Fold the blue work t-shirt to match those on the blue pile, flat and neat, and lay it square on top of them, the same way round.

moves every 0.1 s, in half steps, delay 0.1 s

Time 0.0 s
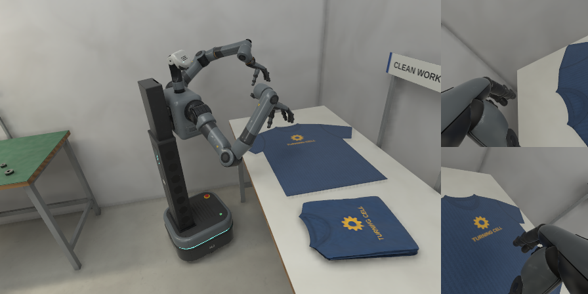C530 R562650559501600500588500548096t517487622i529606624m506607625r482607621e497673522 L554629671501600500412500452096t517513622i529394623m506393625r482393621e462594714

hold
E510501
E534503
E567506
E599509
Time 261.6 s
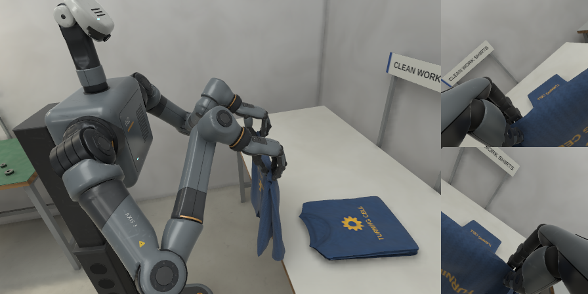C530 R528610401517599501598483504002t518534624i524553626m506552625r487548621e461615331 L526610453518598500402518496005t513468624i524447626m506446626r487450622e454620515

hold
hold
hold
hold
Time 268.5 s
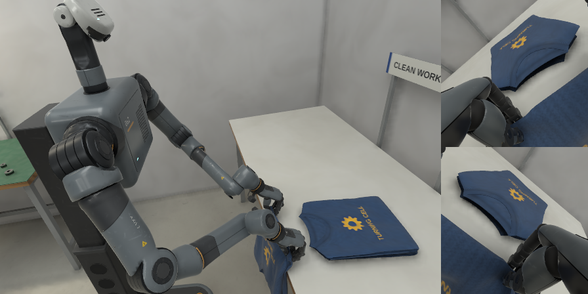C530 R544699401500600501599500513002t518534624i524553626m506552624r487547621e451628344 L537699452501600500401501487005t513468624i524448626m506446625r487450622e445629505

hold
hold
R500500500
hold
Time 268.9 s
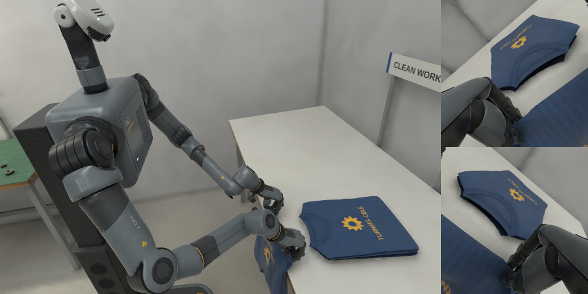C530 R544699401500600501599500513002t518534624i524553626m506552624r487547621e451628344 L537699452501600500401501487005t513468624i524448626m506446625r487450622e445629505

hold
hold
R506500500 L506498500
R512500502500498500500 L512498502
R516498503 L516498503
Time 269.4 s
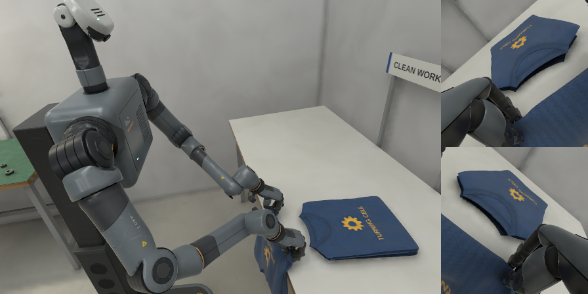C530 R544699400500600501599500513002t518534624i524553626m506552624r487547621e451628344 L538699452501600500401501487005t513468624i524448626m506446625r487450622e445629505

R516496503 L516498503
R518496503 L518496501
R520496503 L518496503
R520496503e520492507 L520496503
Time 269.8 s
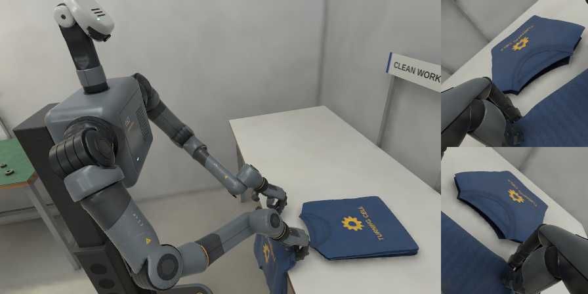C530 R548699401500600501599500514002t518534624i524554626m506552625r487547621e454627345 L541699453501600500401501487005t513468624i524448626m506446625r487450622e447628504

R520496503 L522496503
R522494501 L522496503
R524492503 L522494503
R524492503 L524490503
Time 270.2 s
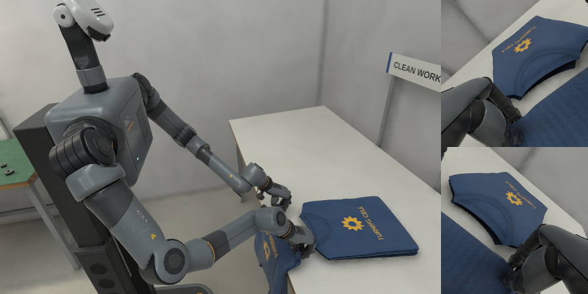C530 R553698402500600501599500514002t518534624i524553626m506552625r487547621e458626347 L546698454501600500401501487005t513468624i524448626m506446625r487450622e450627503

R524492503498500500500 L522490503
R524490503 L524490503500498502500
R524490503500500502500 L526490503
R524488503 L524490503500500502500
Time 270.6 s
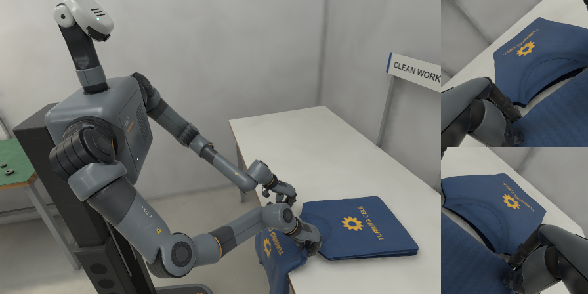C530 R558696402500600500599500514002t518534624i524554626m506552625r487547621e462624350 L551696454500600500401500487005t513468624i524448626m506446625r487450622e454626501

R524488503 L524488503
R524490503 L524488503
R526488503500500502500 L526488503
R524490503 L526490503500500502500e524484497
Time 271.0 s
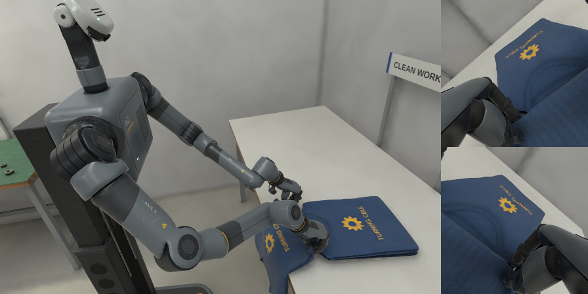C530 R563694403499600501599501513002t518534624i524553626m506552625r487547621e466622352 L556693455499600500401499487005t513468624i524448626m506446625r487450622e458624499

R524488503498502500500 L526490503e524484497
R524490503 L526490505500502500500e518488493
R524488503 L524488503
R522490501500500500500 L524488503
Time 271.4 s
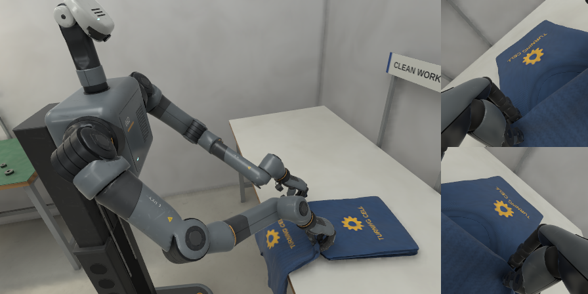C530 R568691404498600500599502512002t518534624i524553626m506552625r487547621e470620356 L562691456498600499401498488005t513468624i524448626m506446625r487450622e463621498

R520492503500502502500 L522490503500500502500
R520492503 L522492503500502502500
R520492501 L524494501
R520494501500502500500 L522496503
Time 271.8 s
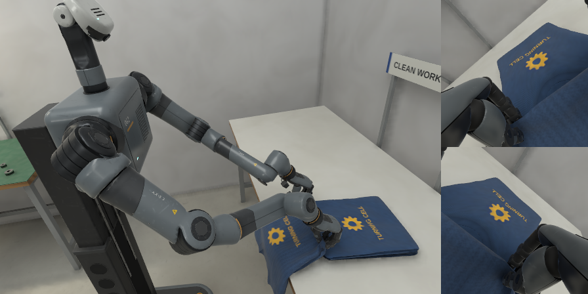C530 R573690404497600500599503512002t518534624i524553626m506552625r487547621e474617359 L567689456497600499401497489005t513468624i524448626m506446625r487450622e466619496

R518494503 L520492501500502502500
R516494503500502502500 L518494503
R514496501 L518496501
R514496501 L516498501
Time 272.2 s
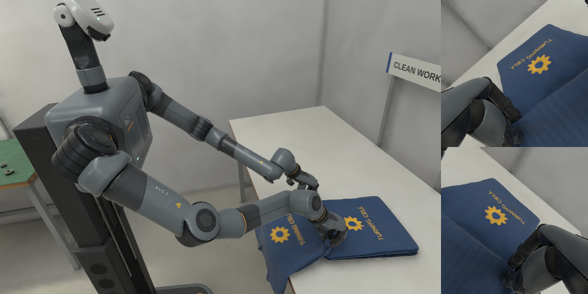C530 R577688404496600500599504510002t518534624i524553626m506552625r487547621e477615363 L572688456496600499401496490005t513468624i524448626m506446625r487450622e470616493

R512496500 L512496500500500500500
L506498502
hold
hold
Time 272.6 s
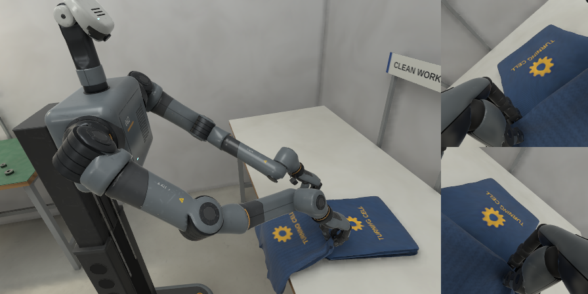C530 R579688405495600500599505510002t518534624i524553626m506552625r487547621e479613365 L574688457496600499401496490005t513468624i524448626m506446625r487450622e472615491

R500500500
hold
hold
R500500500500500502500
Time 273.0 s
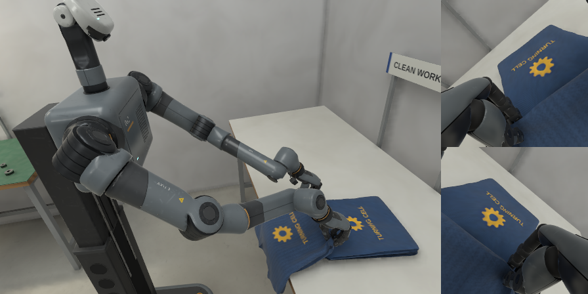C530 R579688405495600500599504510002t518534624i524553626m506552625r487547621e479613366 L574688457496600499401496490005t513468624i524448626m506446625r487450622e472615491

hold
hold
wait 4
R502500500500502500500 L504500498500502502500
R502500500500504500500 L508500498500504502500
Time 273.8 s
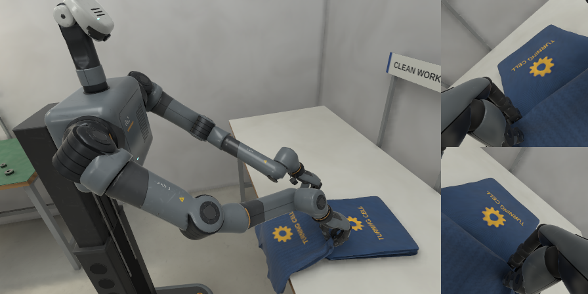C530 R579688405495600500599505510002t518534624i524553626m506552625r487547621e479613366 L574688457496600499401496490005t513468624i524448626m506446625r487450622e472615491

R502500500500504500500 L510500498500504500500
R502500500500504500500 L510500498500504500500
R502500498500506498500 L512500498500506500500
R502500498 L512500500500506500500
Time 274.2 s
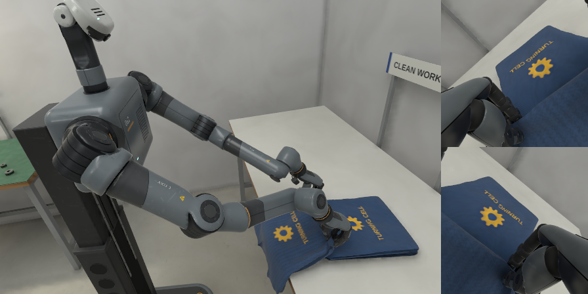C530 R580688405494600501600505507002t518534624i524553626m506552625r487547621e479613367 L576688456495600499400495493005t513468624i524448626m506446625r487450622e474613489

R502502498500504500500 L510500500500504500500
R502500498500504500500 L508500498
R502500500 L504500498500502498500
hold
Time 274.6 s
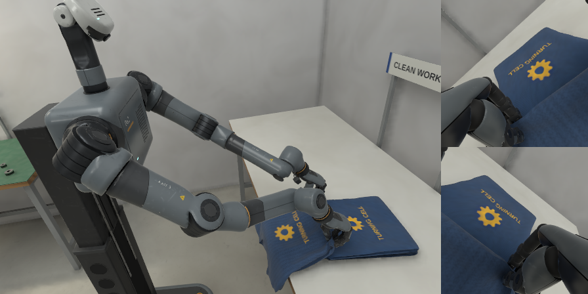C530 R580688404495600501600505504002t518534624i524553626m506552625r487547621e479613368 L579688456495600499400495496005t513468624i524448626m506446625r487450622e476612486

L500500502
hold
hold
hold
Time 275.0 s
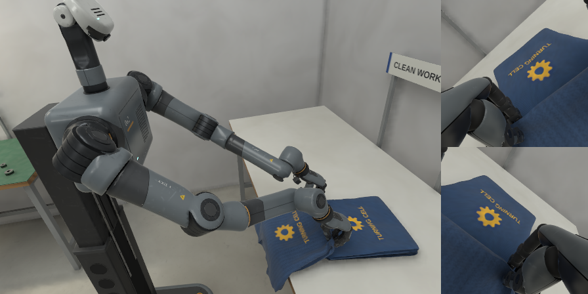C530 R580688404495600501600505503002t518534624i524553626m506552625r487547621e479613368 L579688456496600499400496497005t513468624i524448626m506446625r487450622e476612486

hold
hold
L502500500
hold
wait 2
